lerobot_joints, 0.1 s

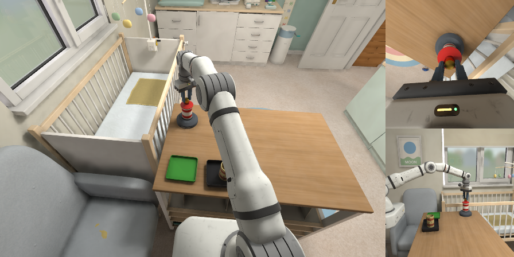R joints -20 62 47 0 71 -19, 749 248 173, -1 0 -100, -62 79 1, 27. Torso joints 578. Base. Head 4 49. Camera 2 156 787, 66 5 -75, 8 -100 0
{"j1.pos": -19.7, "j2.pos": 62.3, "j3.pos": 46.7, "j4.pos": 0.3, "j5.pos": 71.5, "j6.pos": -18.7, "grip.pos": 25, "t1.pos": 577.9, "forward.pos": 0.0, "left.pos": 0.0, "turn_left.pos": 0.0, "pan.pos": 4.4, "tilt.pos": 48.7}

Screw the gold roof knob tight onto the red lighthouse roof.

{"j1.pos": -19.6, "j2.pos": 62.4, "j3.pos": 46.5, "j4.pos": 0.4, "j5.pos": 71.5, "j6.pos": -2.0, "grip.pos": 0, "t1.pos": 577.9, "forward.pos": 0.1, "left.pos": 0.0, "turn_left.pos": 0.0, "pan.pos": 4.4, "tilt.pos": 48.7}
